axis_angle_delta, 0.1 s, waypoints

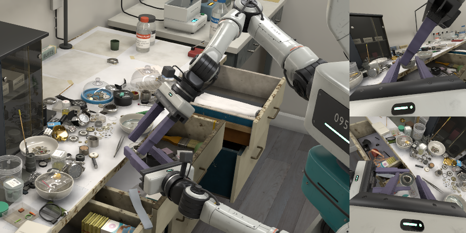R 494 -335 85, 65 2 -76, 2 -100 0, 59. L 494 -332 67, 18 -98 0, -98 -18 0, 53. Camera 967 892 850, -37 -81 -46, -92 38 8

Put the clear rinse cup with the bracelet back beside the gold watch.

right position: -0.1 0.0 -0.2; rotation: -0.02 -1.00 -0.01 2.8
left position: 0.0 0.0 0.0; rotation: 0.56 0.82 -0.13 0.5; gripper: 4.9
